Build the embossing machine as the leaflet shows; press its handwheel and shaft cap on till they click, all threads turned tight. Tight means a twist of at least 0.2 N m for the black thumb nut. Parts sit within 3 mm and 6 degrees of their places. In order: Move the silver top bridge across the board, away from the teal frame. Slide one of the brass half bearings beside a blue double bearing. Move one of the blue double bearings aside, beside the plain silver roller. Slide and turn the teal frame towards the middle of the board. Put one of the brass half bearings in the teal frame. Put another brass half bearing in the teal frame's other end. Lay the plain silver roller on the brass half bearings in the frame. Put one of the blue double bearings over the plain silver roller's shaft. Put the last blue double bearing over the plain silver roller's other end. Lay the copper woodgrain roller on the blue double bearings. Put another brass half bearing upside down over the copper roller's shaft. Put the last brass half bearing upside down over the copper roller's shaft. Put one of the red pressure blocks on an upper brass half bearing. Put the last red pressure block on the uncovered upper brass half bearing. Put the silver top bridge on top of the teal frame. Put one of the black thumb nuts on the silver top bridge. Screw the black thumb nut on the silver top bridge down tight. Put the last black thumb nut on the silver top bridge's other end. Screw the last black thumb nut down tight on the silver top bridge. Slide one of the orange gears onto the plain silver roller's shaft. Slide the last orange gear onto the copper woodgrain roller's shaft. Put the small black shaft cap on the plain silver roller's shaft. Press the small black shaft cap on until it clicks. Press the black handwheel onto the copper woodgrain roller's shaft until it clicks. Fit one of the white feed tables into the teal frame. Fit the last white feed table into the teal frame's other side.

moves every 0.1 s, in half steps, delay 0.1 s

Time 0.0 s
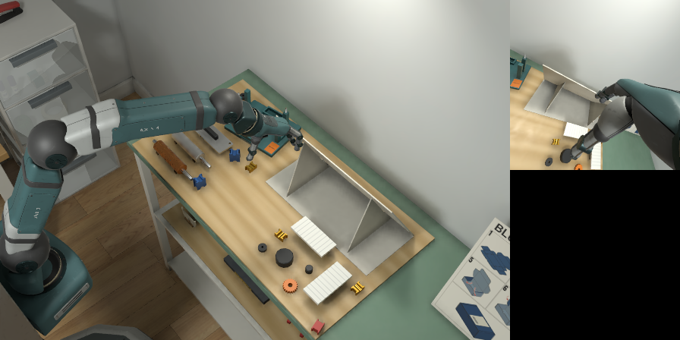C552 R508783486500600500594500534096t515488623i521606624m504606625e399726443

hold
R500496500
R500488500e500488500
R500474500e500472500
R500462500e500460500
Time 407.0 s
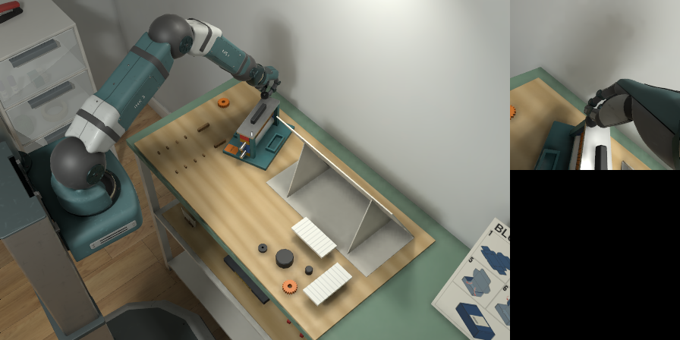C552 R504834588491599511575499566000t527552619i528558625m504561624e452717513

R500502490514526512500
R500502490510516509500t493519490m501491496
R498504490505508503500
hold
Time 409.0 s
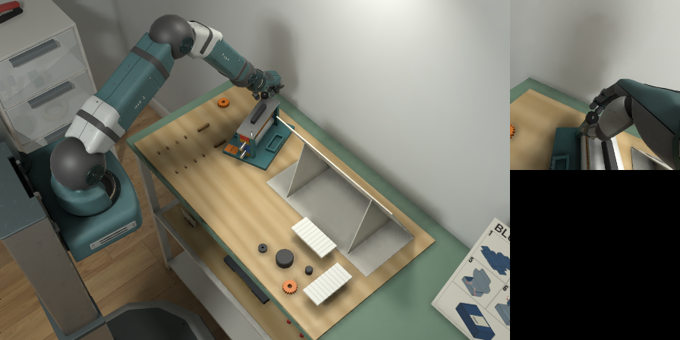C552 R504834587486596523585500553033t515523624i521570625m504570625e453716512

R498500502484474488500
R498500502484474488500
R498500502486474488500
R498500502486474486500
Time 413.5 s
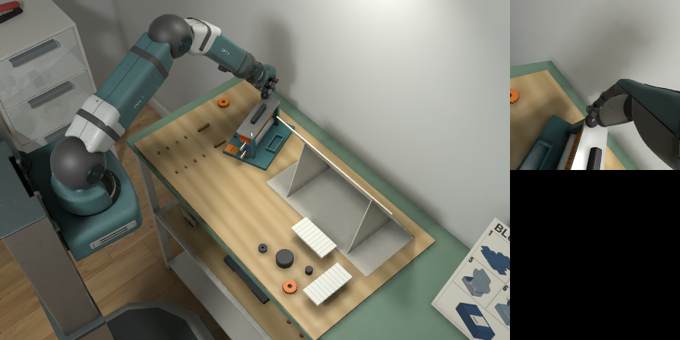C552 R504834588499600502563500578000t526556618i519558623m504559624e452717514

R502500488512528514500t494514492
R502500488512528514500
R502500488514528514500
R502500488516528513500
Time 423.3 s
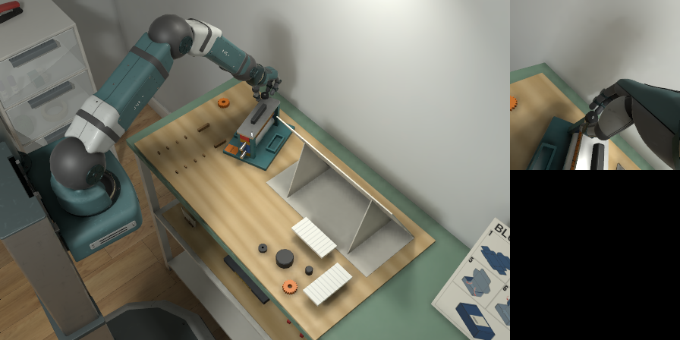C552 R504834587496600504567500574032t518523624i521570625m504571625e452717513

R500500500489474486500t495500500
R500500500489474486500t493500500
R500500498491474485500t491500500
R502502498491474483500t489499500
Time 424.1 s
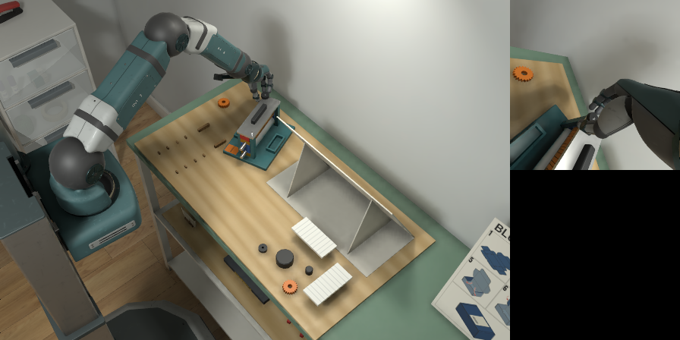C552 R503834587519598493537500593027t525526624i521568625m504568625e451717514

Rt489504500i500495500m500495500
R508504499500498498500i500495500m500500499
Rt488504500i500495500m500501500
Rt488505500i499500500
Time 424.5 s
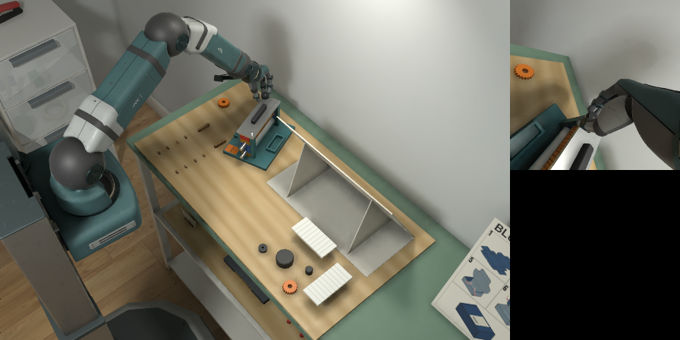C552 R503834586520598492536500593021t527528625i522563626m504566625e451717514

Rt488506499
Rt488506500
R506502499t488506500
Rt488505500
Rt488507500
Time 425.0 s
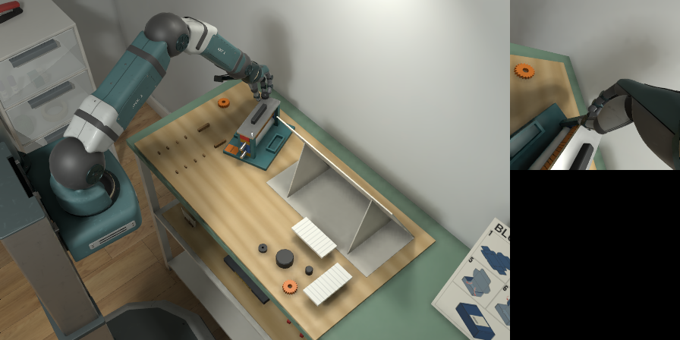C552 R503834586520598492535500593018t527532625i521564626m504567626e451717514

hold
Rt489507499
Rt489508499
Rt490514495i500491497m500495498
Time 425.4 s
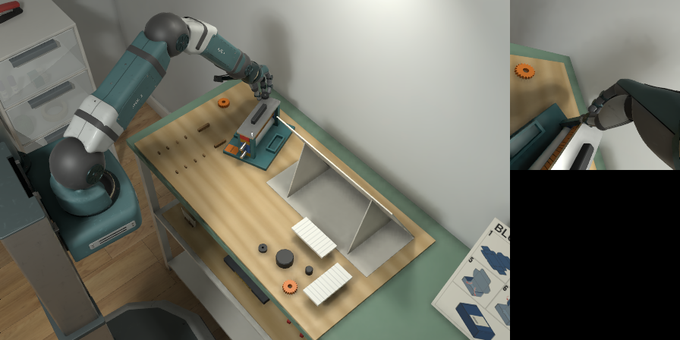C552 R503834586520598492535500594014t526537625i521563626m504567626e451717514

Rt492525489i500483494m500491497
Rt494533482i499477490m501488495
Rt495531484i499479492
Rt494524487i499482492
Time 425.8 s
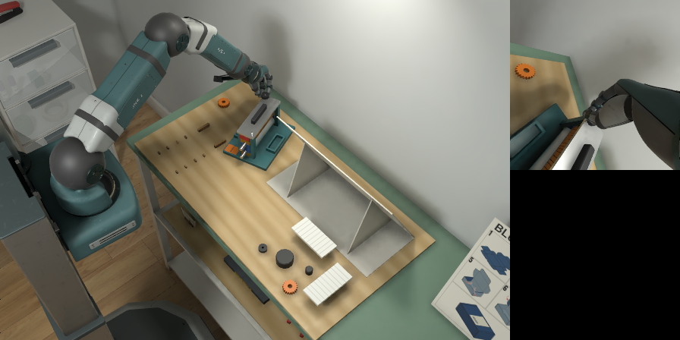C552 R503834587520598492535500594000t527551620i521558624m504563624e451717514

Rt493518490m500492497
hold
hold
R507498493503512508500t492518490m500492497
R507498493507522515500
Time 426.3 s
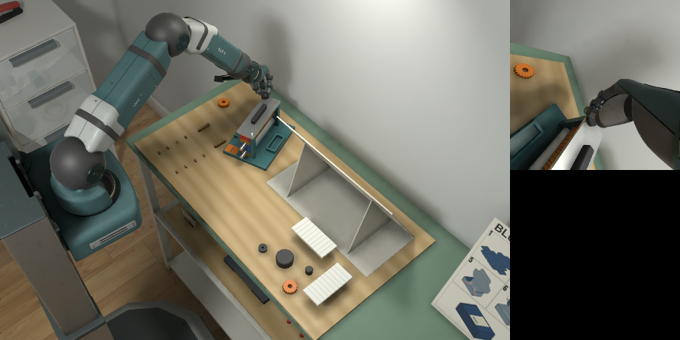C552 R503834587520598492535500594000t528552620i523558624m504562624e451717514

R507496495509526517500
R509498494509528517500
R509498492511528516500t492519490
R507500491511528516500m501492497
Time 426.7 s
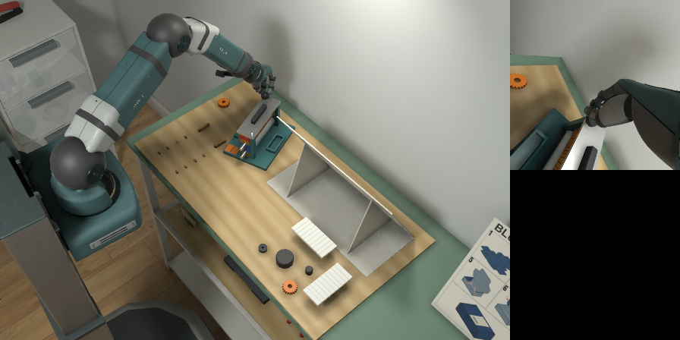C552 R503834587509599495549500587000t528552619i523558624m504561624e451717514

R507500491511528516500i496481492
R505500491511528516500
R504500489513528516500
R504502487512528514500i502481492
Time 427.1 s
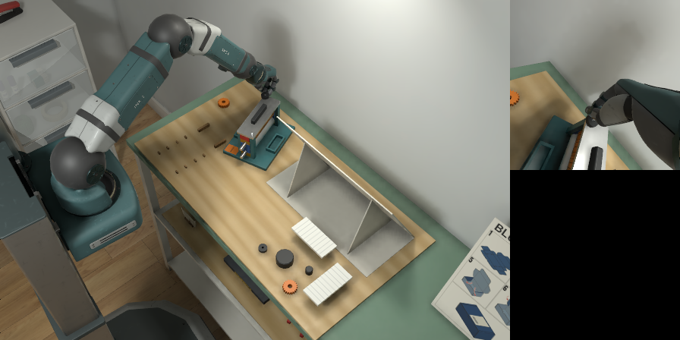C552 R504834588498600503565500576000t525556619i518558624m505561624e452717514

R504500485514528514500m500493497
R502500486514528514500
R502500488516528513500t494516490i500481492
R500502488516526513500m500492497
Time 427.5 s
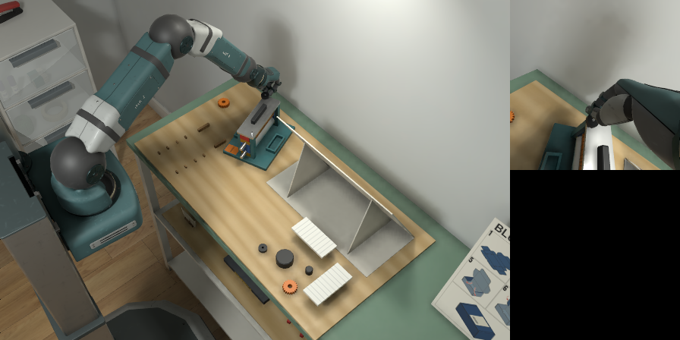C552 R504834588490598514578499563000t526555619i520557624m505560624e453717513

R500502488510518509500
hold
hold
Rt496514492i503482492
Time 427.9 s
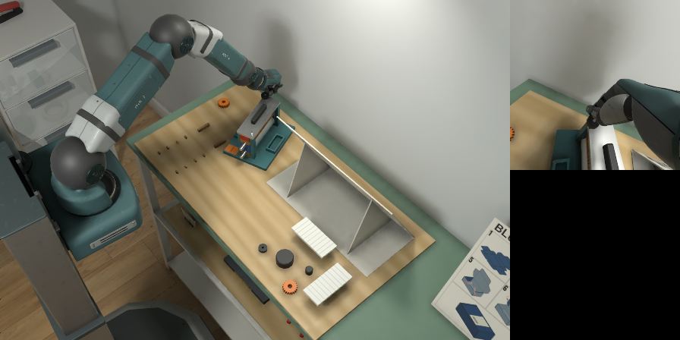C552 R504833588487596523585499553000t526557618i517557624m504560624e453717513

Rt494503497i503488494m500497498
Rt490483504i504502499m500504500
Rt489469505i503513501m500509501
Rt490468505i502514502m500509501
Rt489471505i501510502m500506501
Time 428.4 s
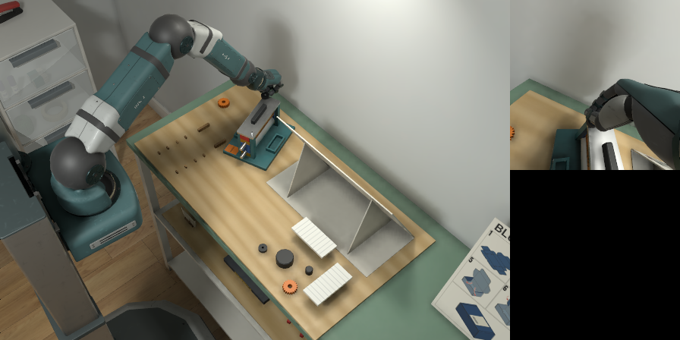C552 R504833587487596523585499553007t525544620i520564625m504567624e453716512

Rt488476504
Rt494489501
Rt499500500i500499499
Rt502505500
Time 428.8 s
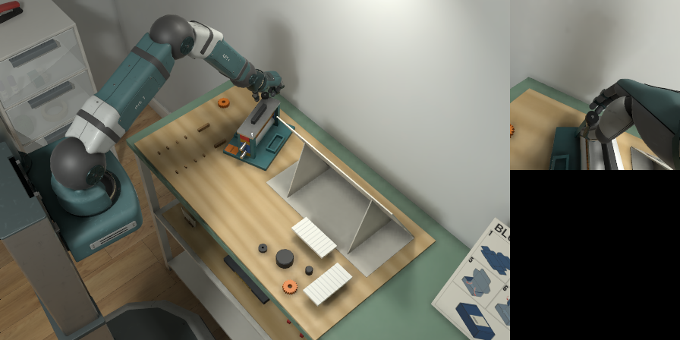C552 R504834586486596523585500552038t513518624i521571626m504571625e453717512

hold
hold
R500500500493490495500
R498498502486480490500
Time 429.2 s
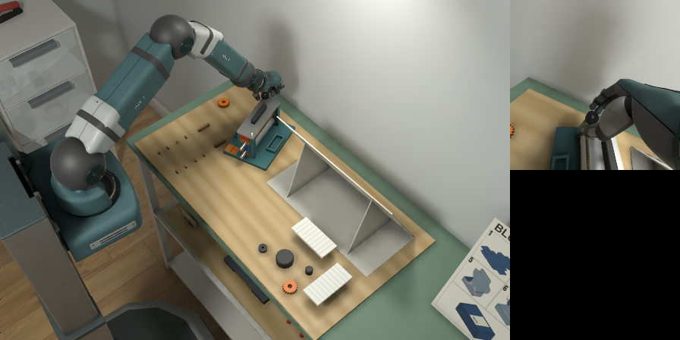C552 R504834586486597522585500553033t515523624i521570625m504571625e453716512

R498498502484474488500
R498500502484474488500
R498500502486474486500
R496500503488474486500
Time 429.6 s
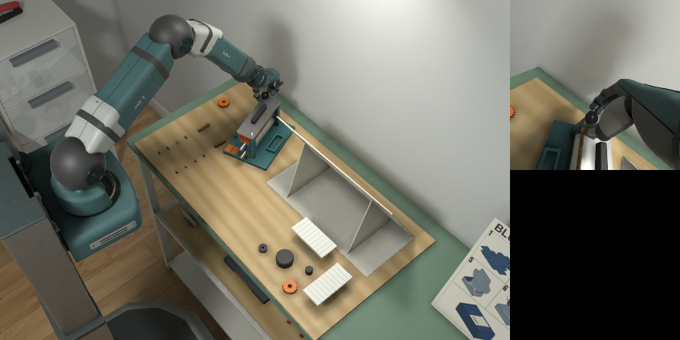C552 R504834586492599509574500567032t515523624i521570625m504571625e453717513

R496500503488474486500
R498500502488474486500
R498500500489474486500
R498502500489476486500
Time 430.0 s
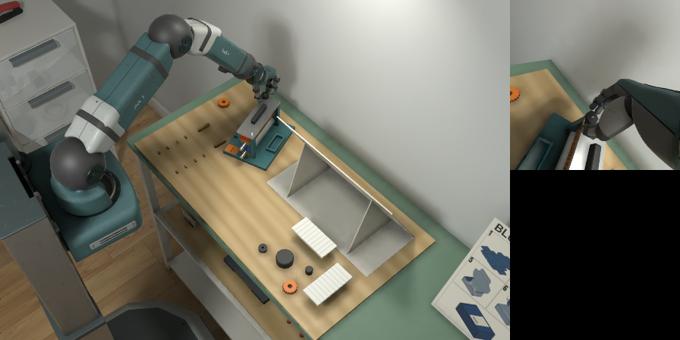C552 R504834586502600499559500580032t515523624i521570625m504571625e452717513

R498502500491476485500
R498502500491474483500
R498502498491474483500
R498504498493476483500
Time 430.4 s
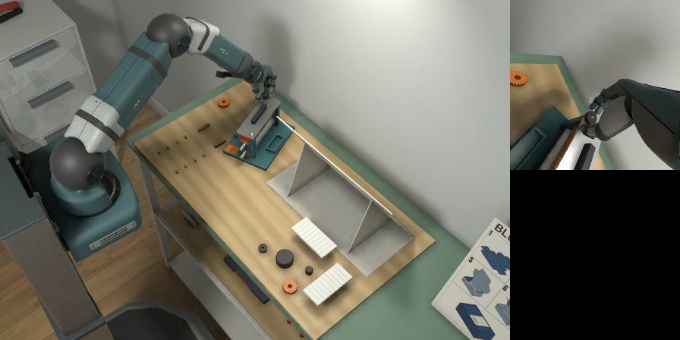C552 R504834586514599494543500590032t516523624i521570625m504571625e451717514

R498504500496486488500
Rt498500500
R500502500500500500500t498500501
Rt499503500i500496500m500496500
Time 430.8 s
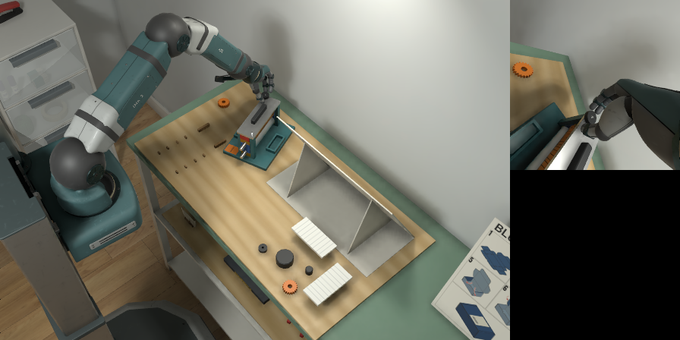C552 R504834586521598492535500594032t515523624i521570625m504571625e451717514

R500502500500500500500t500504500
Rt501506500i500496500m500495500
Ri500496500m500495500
Rt501505500i500496500m500495500
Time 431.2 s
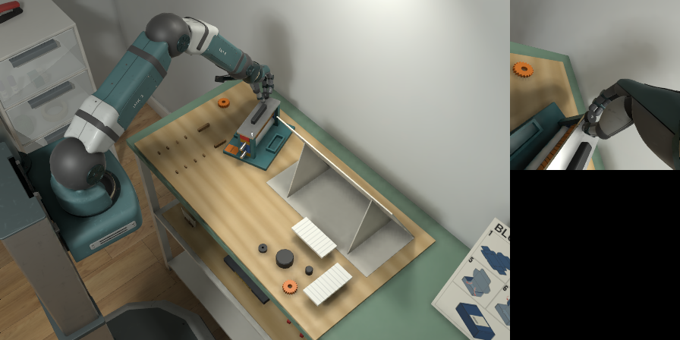C552 R504834586521598492535500594024t514527625i521566625m504566625e451717514

Rt501505500i500501500m500495500
Rt501501500m500495500
Rt501507498i500495499m500499499
Rt502520493i500487496m500495497
Rt504531487i499480493m500491495
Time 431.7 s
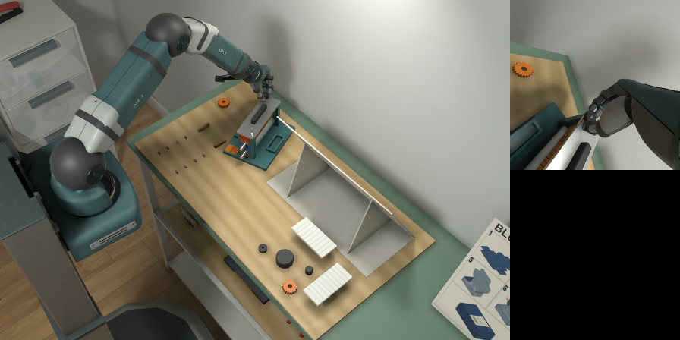C552 R504834586521598492535500594020t515529625i521565625m504562626e451717514

Rt504533486i499479492m500489495
hold
Rm501490496
hold
Rm501491496
R500502500500502502500
R500502500503510508500
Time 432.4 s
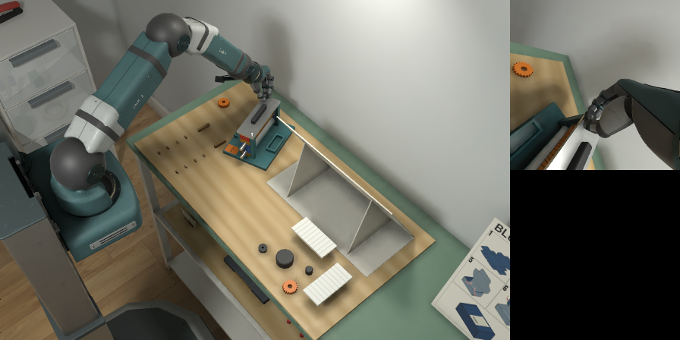C552 R504834586520598492535500593016t514531624i521563625m504561625e451717514

R502502502506520513500
R502500502507524517500
R502500500509526517500
R502500500511526516500
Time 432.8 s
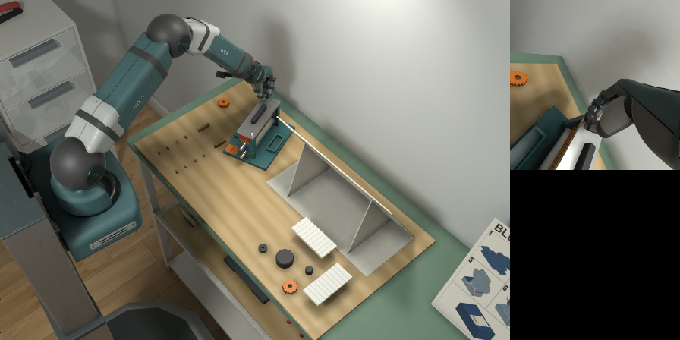C552 R504834586510599495548500588016t512531624i521562625m504561625e451717514

R502500500511526516500t509531486m500490496
R504500499511526516500
R504500499511526514500
R502500500512526514500t512532487m501489496
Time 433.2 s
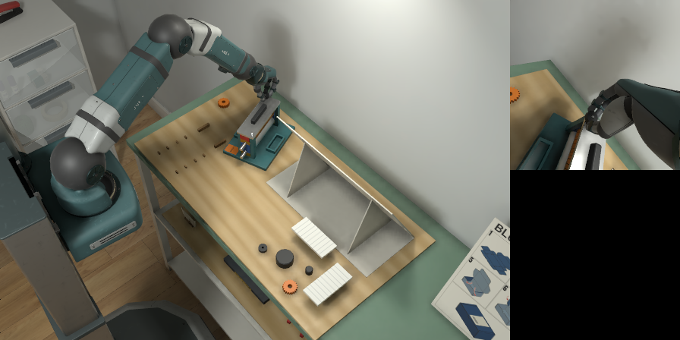C552 R504834586498600502564500577015t509531623i522561625m504562624e452717513

R502500498512526514500
R504500497514526514500t515532487
R502500498514528514500
R502502498516528513500t518532486m500488495
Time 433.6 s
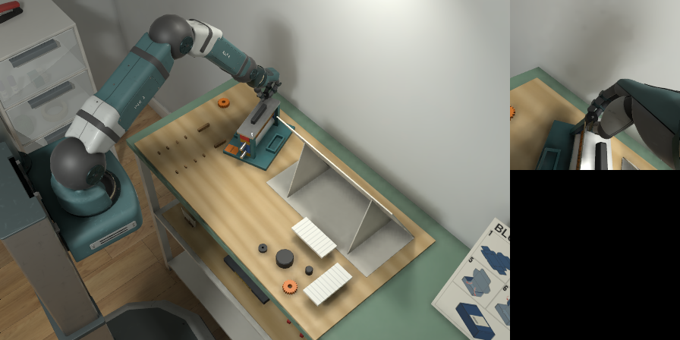C552 R504834586490599512577499564015t506532623i522560625m505563625e453717513

R502502498516526512500
R502502498510516509500t520532486
Rt522532486
hold
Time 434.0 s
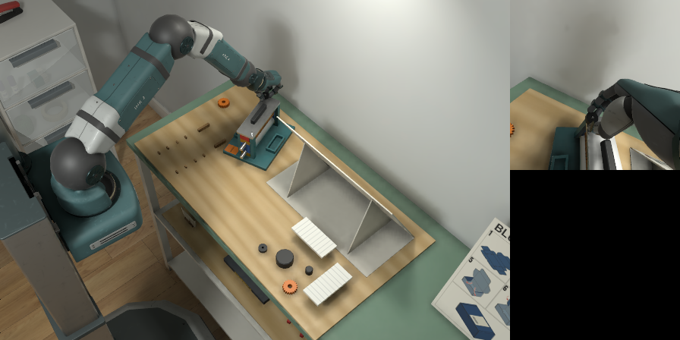C552 R504833586486597522585500553015t505532623i522560624m505563624e453716512

Rt523533485
Rt516526491i498487495m500490497
Rt507509498i499495498m500496499
Rt500499500i500501500m500501500
Rt501497500i500503500m500503500
R500502498t502495500i500505500m500505500
Rt508491501i500509500m500509501
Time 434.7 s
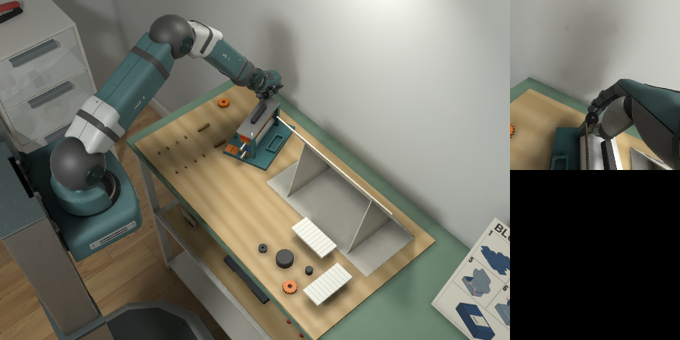C552 R504833587486597522585500553019t503530623i522562625m505565624e453716512

Rt511491502i500509501m499506501
Rt512493502i500504501m499501501
Rt507498501
Rt501502500
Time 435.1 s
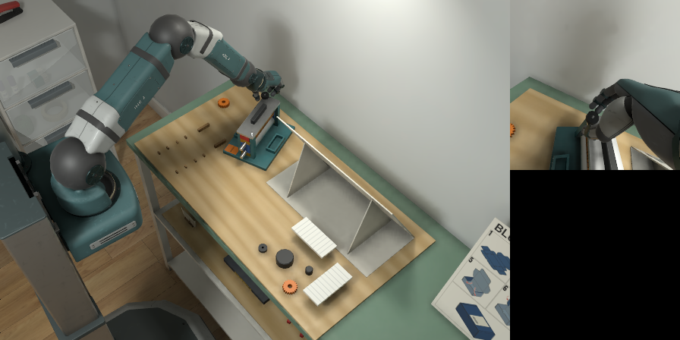C552 R504834586486596522585500553036t514521624i522571626m504572625e453716512

hold
hold
R500500500495490495500t499501500
R500500502488480490500
R501500504484474488500
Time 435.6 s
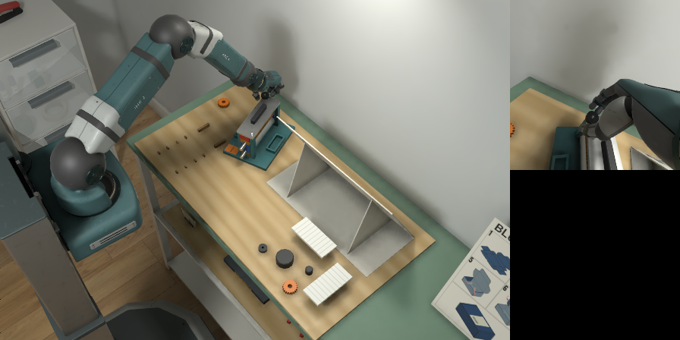C552 R504834586487597521584500555033t515523624i522570626m504570625e453716512

R498500502484474488500
R498500502486474486500
R498500500488474486500
R498500500488474486500t498501500
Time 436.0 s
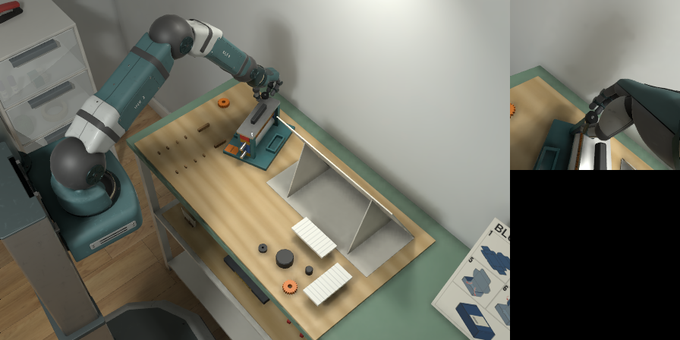C552 R504834586493599508572500569033t517523624i522570626m504570625e453717513

R498500500488474486500
R500500500489474486500t495500500
R500500500489474486500t493500500
R500500500489474484500t490500500
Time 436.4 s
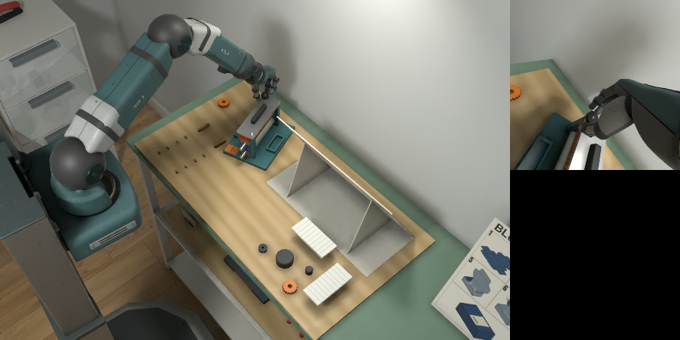C552 R504834586503600498558500582032t521524625i522570626m504570625e452717514

R502502498491474483500t488500500
R502502498493474483500t486500499
R504502497493476483500t488505500i499494500m500495500
R508502497496484488500t490504500
